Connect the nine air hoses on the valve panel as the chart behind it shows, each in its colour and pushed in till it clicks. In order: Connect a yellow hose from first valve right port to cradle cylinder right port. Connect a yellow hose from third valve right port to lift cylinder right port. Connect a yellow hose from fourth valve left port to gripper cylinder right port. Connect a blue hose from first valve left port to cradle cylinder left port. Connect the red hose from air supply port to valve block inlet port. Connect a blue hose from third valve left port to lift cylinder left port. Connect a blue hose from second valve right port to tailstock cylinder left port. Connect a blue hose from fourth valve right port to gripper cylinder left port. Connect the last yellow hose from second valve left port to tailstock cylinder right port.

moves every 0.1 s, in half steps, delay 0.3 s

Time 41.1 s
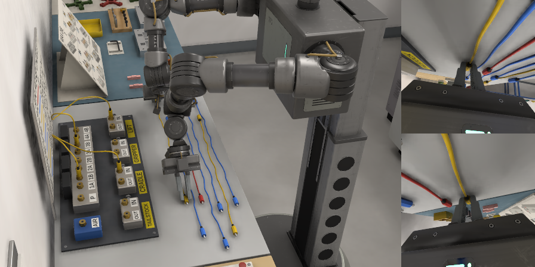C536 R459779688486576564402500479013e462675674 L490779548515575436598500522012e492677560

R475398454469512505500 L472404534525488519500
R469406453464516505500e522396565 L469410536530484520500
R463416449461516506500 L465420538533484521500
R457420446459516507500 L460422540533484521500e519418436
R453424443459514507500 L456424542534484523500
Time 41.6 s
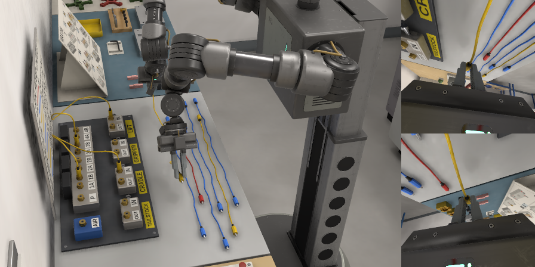C536 R454756680488586550401494487013e465652685 L484757555509586449595507529012e492655550

R452428444461514506500 L453428544534484523500
R448432441461516506500 L449432546534484523500
R445436436459516507500 L446434548532484524500
R443442435459516507500 L444438548532484524500
R438444435459514507500 L441442552532486524500
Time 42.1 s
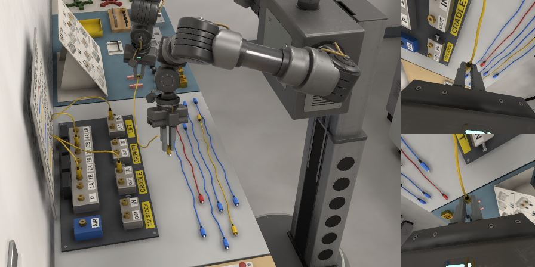C536 R443738666487597521401486503013e471639699 L474740566497597476588514545012e497639536

R435448434459514507500 L439446553534486523500
R434452430460514509500 L438450554534486523500
R432460427459516507500 L432456557535484525500
R431466425459516507500 L429462558535484525500
R429476426459516507500e489526496 L428472561533484526500
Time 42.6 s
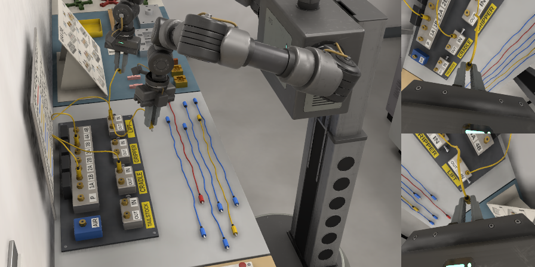C536 R430726652483598493403484519013e474638705 L461727577482598498580516558012e500635529

R426484425460516509500 L426482562532484524500
R426500425460516509500 L424500563532484524500e484544499
R426514425459516507500 L425518560535486525500e481558498
R431536430459516507500 L431542555535486525500
R435554434460516509500 L441560548533486526500
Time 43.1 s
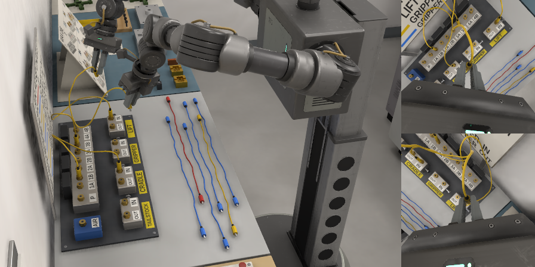C536 R413719634474590465408487536013e472643705 L444720591462590521568513572012e499638525

R447578444462516508500 L455582539532486524500
R458592456463514507500 L466592531530486523500
R472602471471510505500 L479598520522490516500
R482600482482506505500 L486594512514494511500
R493586490 L494580505
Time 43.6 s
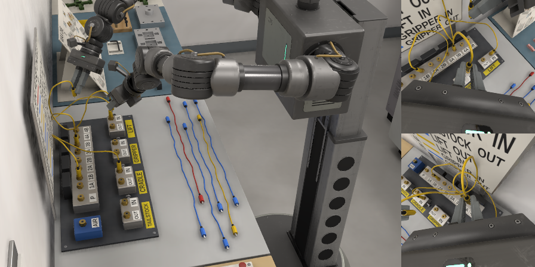C536 R397731619463573442414496550013e467661702 L430732603442573537557504582012e495656524

R499566494 L501564502
R503540496 L503536501
hold
hold
hold
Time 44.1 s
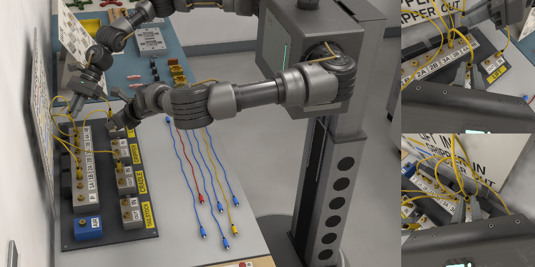C536 R393751616460566436416500554013e466681698 L427751605437566541554500584012e494678524

hold
R508522498 L508522507e498508510
R514544497 L515544512
R516556496 L516554514
R508546498 L509544509
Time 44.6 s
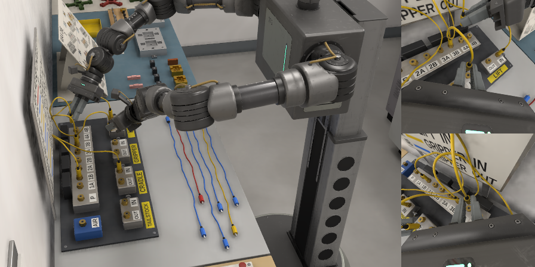C536 R394752616459566436416500554013e466682698 L427752605437566541554500584012e494679524

R505532497 L504532503
R504522498 L502522499
R502514499 L502516499
R503514501 L502516499
R501518502 L502516499
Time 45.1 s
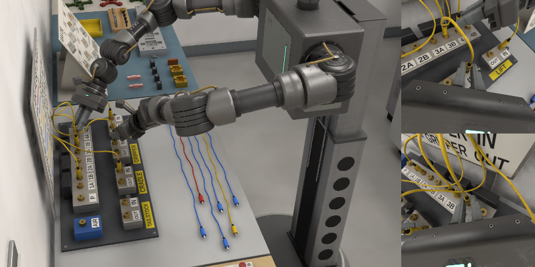C536 R396762615459566436416500554013e467688697 L429762607437566541554500584012e494685527

R501520502 L502518499
R501522502501500497500 L502520499
R503524501 L502524499
R501526502 L502526499
R501530502 L502530499
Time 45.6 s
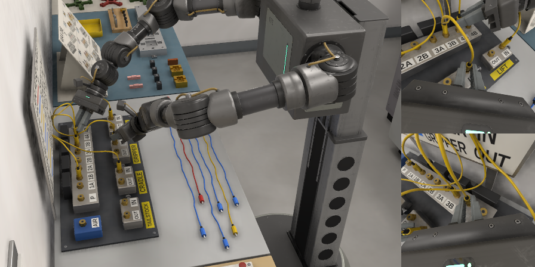C536 R396763615458564436416499554013e467690697 L429763607435564541554500584012e495687526

R500534500 L502532499
R501536502 L502530499
R503528501
hold
hold
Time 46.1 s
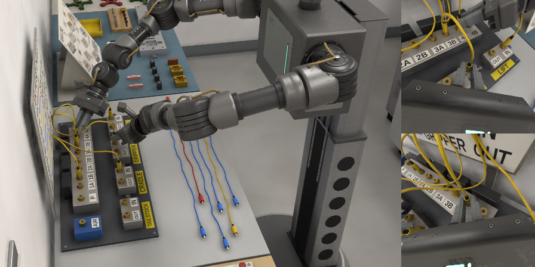C536 R396764615458563435416499554013e467692696 L429764607435563541554500584012e495689527

R501516502 L502516499
R501504502504500496510 L503506501496502493510
R501502502504500496509 L503504501496502493509
hold
hold
L503502501499500498500
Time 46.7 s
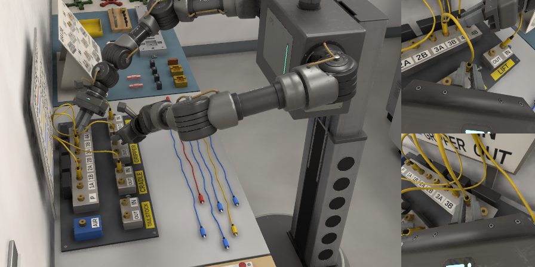C536 R396765615458564436416500554020e467691697 L429764607435564541554500584012e495688526

hold
L500500500
hold
hold
R504478503 L504474496
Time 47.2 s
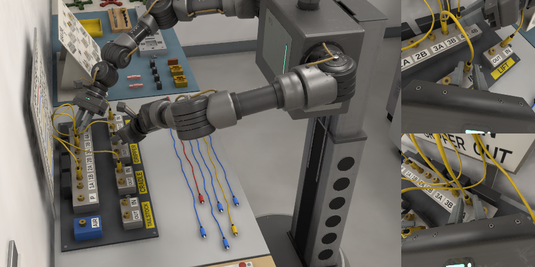C536 R396765615459565436416500554022e467690697 L430765607436565541554500584021e495688527

R507454505 L509446491
R513426512502498499500e497442530 L520412481497500499500
R520412517506496499500e499426534 L532398470493504495500
R529404521517494498500 L541392457483508488500
R537408524527490495500 L548402444475512481500e507376479
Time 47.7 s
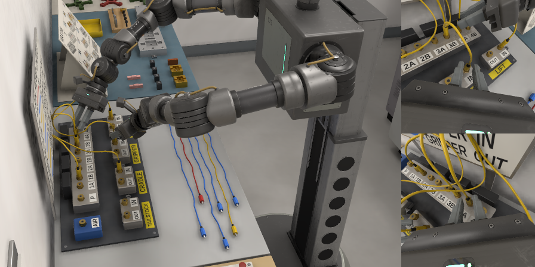C536 R397759616459565436416500554022e467688699 L430758606437566541554500584021e494684525

R543420528535486494500 L554420435469514478500e513376487
R549430531538484492500 L558434428468514476500
R559442533541484493500 L562452424465516475500
R567448536543484492500 L564460418465516475500
R573462539543484492500 L567474415465516475500
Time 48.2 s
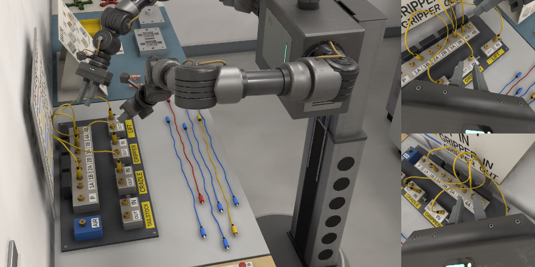C536 R406737622466579448411492546022e467663704 L443735593449580532562508578021e497654517

R576474540543484492500 L569482411465514475500
R579488541543484492500 L569494411465516475500
R582498542545484491500 L569502411464516473500e518454500
R581510540545484491500 L568512412466516472500
R580518538543484492500e500464451 L568518412465516475500
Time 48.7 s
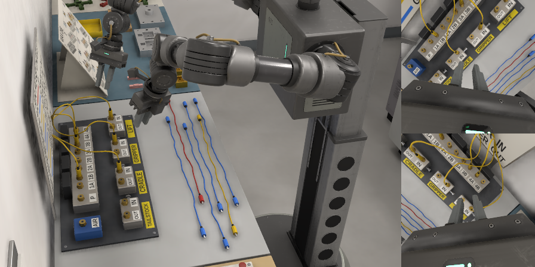C536 R421729630475593471406485531022e469648701 L457728575467593514572515567021e502641513

R578528539543484492500e497472445 L566524413465516475500
R575532538543484492500 L566530413465516475500
R573540535543484492500 L563536417465514475500
R570546532542484490500 L564542418465514475500
R567554531542484490500 L561548420465516475500
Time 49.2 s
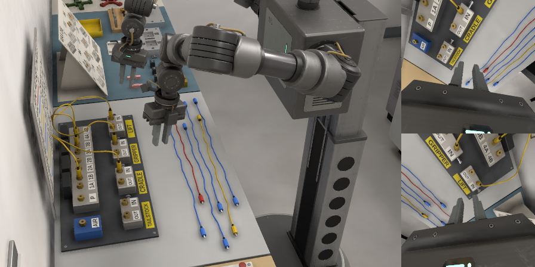C536 R442733641484599505402483511022e469637689 L474732552488599488585516551021e505633513

R562556529543484492500e492522399 L558552424467516474500
R559560528541484493500e498522385 L557558426465516475500
R556562526541484493500 L554560430466516477500
R553566525541484493500e502556385 L552566434466516477500e467552555
R550570524541484493500e510566378 L547570438468514476500e467556564
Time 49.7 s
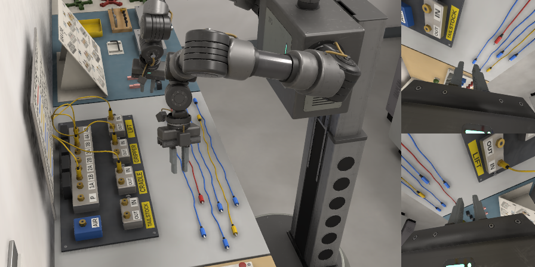C536 R456744647487593534401488495022e467641674 L487743535503593464592511537021e502638516

R544570520535488494500e515572392 L544574444472512480500e471568557
R539570519527490495500e512576418 L541574448477510485500
R531560513517494498500 L533566459487506491500
R522548512509496500500 L523552470493504495500
R513528507 L514530484
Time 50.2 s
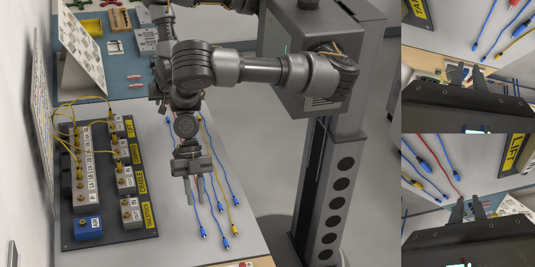C536 R469762653487578561402499480022e469657642 L499761518513578439597501523021e494656530

L506512495
hold
R502500499
hold
hold
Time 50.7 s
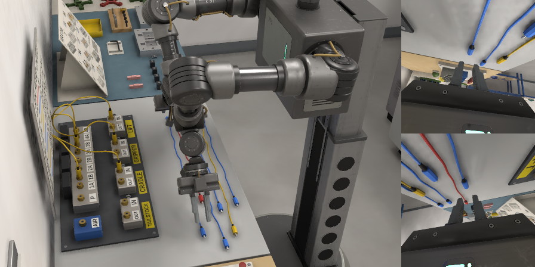C536 R471768655486576564402500478022e469664639 L502768514514576436598500521021e493663529

R500514500 L500514500
R500528500502500499500 L498528501
R500540500 L501540502
R500540500 L498542501498500501500
R501536502 L501536502e499542503
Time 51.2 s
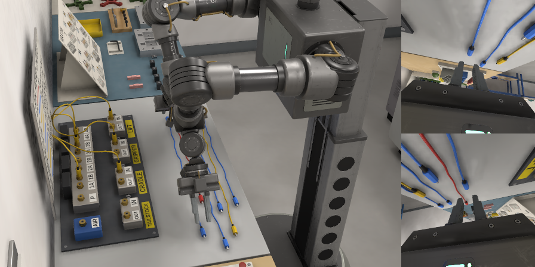C536 R472771655486576564402500478022e469667638 L502771514514576436598500521021e493665529

R500526500 L498524501e502530495
R500516500 L500516500e502520495
R500508500 L500510500
R500504500
hold
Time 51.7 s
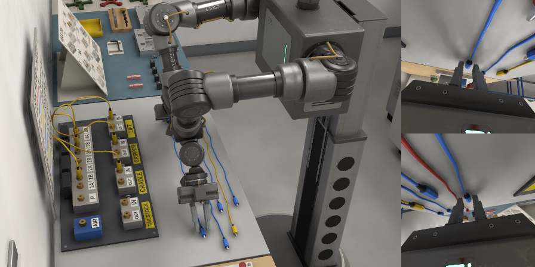C536 R471778655486575564402500478022e470674637 L502778514514575436598500522021e492673530

R500500500 L500500500
R500500500500500500479 L500500500500500500479
hold
hold
hold
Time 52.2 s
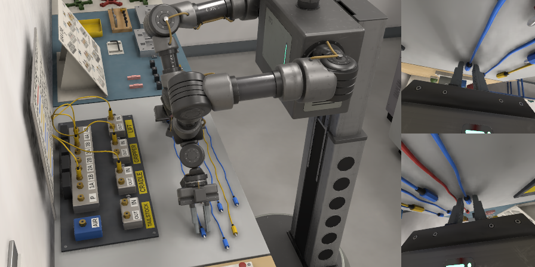C536 R471779655486575564402500478022e470674637 L502779514514575436598500521019e492674530

hold
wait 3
R501474493 L496474506
R501448484496502500500 L490446512503498501500
R497416468487506502500 L477414521512496505500
R494402456478510505500 L466400526521494510500
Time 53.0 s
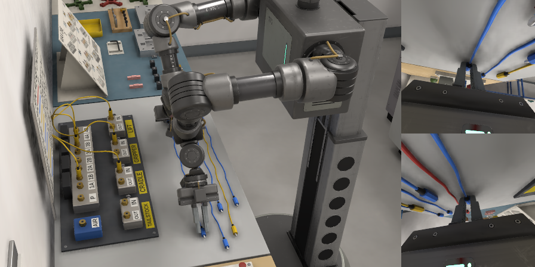C536 R471778654486575564402500478012e470673637 L502778515514575436598500521012e492673530

R488398445470514506500 L454398528528492515500
R486408442466516508500 L449408528530490516500
R484418437462518508500 L440416528533490517500
R479422432462518508500e507416559 L434422529536490518500
R476424427459518507500e511426557 L428424530537490520500
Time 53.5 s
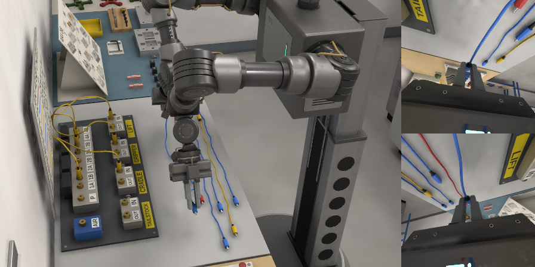C536 R469756644487585550401493487012e469650646 L493756521510586450596505527012e497649520

R476428425459516507500 L425428529537488520500
R476432420460516509500 L421432531537490520500e543458452
R472436418460518509500 L417436531537490520500e537480450
R468440415460518509500 L413440533536490518500e528502452
R467444413460518509500 L412444531536490518500
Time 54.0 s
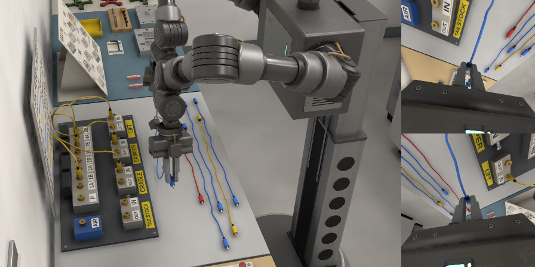C536 R464738626486597522401484505012e471633659 L477738528499597477592509537012e508634505

R467448409460516509500 L408450531535490520500
R467454409460516509500 L406456532535490520500
R467460407460516509500 L405462534535490520500
R463466404459518507500 L401466534537488520500
R464476402460518509500 L398476533537488520500
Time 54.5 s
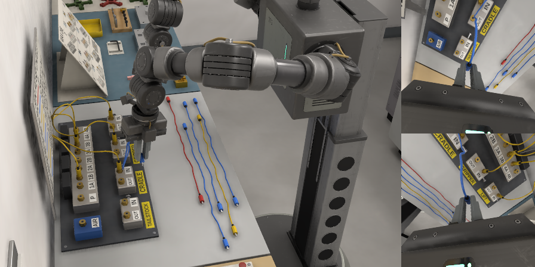C536 R456725605480598493405482525012e472629665 L455725536485599506587511548012e513636497

R462484398458518510500e489528488 L395486533537490520500
R461498396458516510500 L395500535535490520500
R460512399460516509500 L396512534535490520500
R463534404460516509500 L401532534537488520500
R466552414460518509500 L410552530537490520500
